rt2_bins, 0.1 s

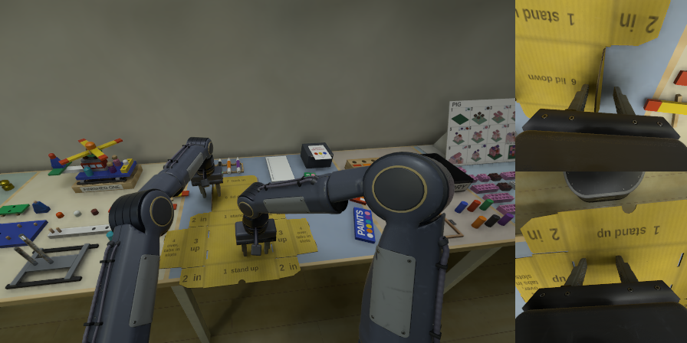R 425 -46 15, 1 0 -100, 0 100 0, 54. L 685 101 25, 7 -4 -100, 0 100 -4, 46. Base. Camera 58 -10 613, 78 -9 -62, -11 -99 0

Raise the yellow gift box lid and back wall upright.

0 128 128 128 128 128 128 130 128 128 128 128 129 128 240 128 128 128
